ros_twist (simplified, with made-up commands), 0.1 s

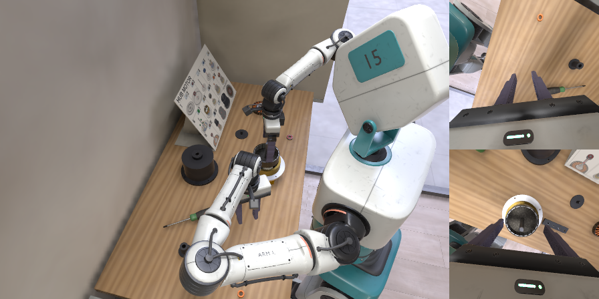R 399 -95 162, 1 0 -100, 58 -82 0, 112. L 309 190 148, -4 2 -100, 61 79 0, 42. Base. Camera 54 625 1052, 40 -52 -75, -82 -57 -4

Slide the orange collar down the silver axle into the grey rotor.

right_twist: {linear: {x: 0.017, y: -0.164, z: 0.039}, angular: {x: 0.00, y: 0.00, z: 0.00}}
right_gripper: {position: 0.112}
left_twist: {linear: {x: -0.105, y: 0.184, z: -0.066}, angular: {x: 0.24, y: 0.30, z: 0.24}}
left_gripper: {position: 0.042}
cmd_vel: {linear: {x: 0.000, y: 0.000}, angular: {z: 0.00}}
